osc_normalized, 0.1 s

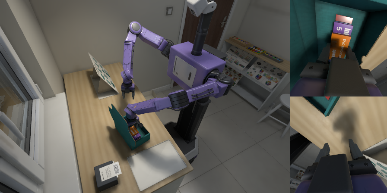R 442 -218 902, 0 0 -100, 81 -59 0, 64. L 527 -6 790, 0 0 -100, -100 -7 0, 51. Base. Camera 812 597 1746, -39 -61 -69, -85 52 2

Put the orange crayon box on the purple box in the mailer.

[0.059, 0.010, 0.040, 0.010, -0.001, 0.084, -0.33, 0.000, 0.000, 0.044, 0.000, 0.000, 0.000, -0.40, 0.000, 0.000, 0.000]
